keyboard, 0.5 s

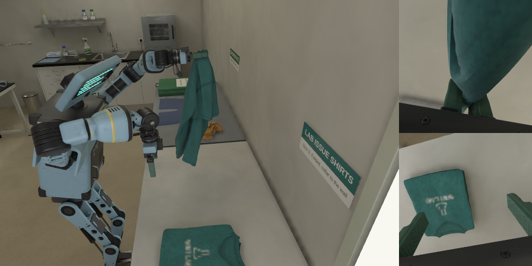R -203 617 825, 0 100 0, -9 0 100, 110. L 17 284 1254, 100 -4 9, -9 1 100, 9. Base. Camera 1042, -2 50 87, 100 3 0

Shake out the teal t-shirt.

L> a51 r23 s4 x5
